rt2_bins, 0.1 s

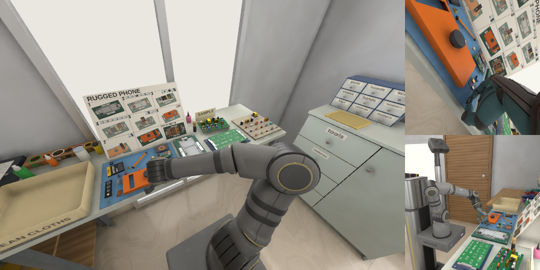R 372 55 859, -4 -36 -93, 99 -10 -1, 5, tips 15 26 90, 15 51 92, 5 36 58. Base. Camera 15 120 1351, 69 -35 -63, -46 -89 0

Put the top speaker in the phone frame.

0 128 128 127 142 128 129 247 128 128 128 128 128 128 128 128 128 128 128 128
